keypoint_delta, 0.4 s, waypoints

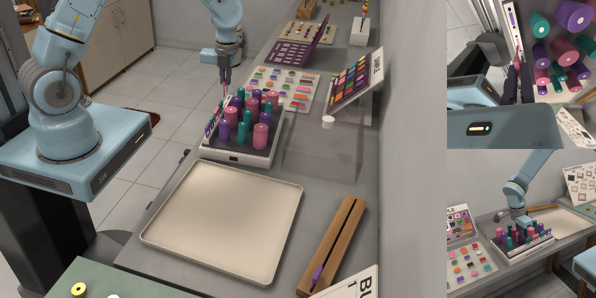R 9 483 975, 1 100 -1, 96 -1 -28, 7. Camera 633, 0 61 79, 100 0 0

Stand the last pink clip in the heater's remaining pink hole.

R499525502506500500494500504
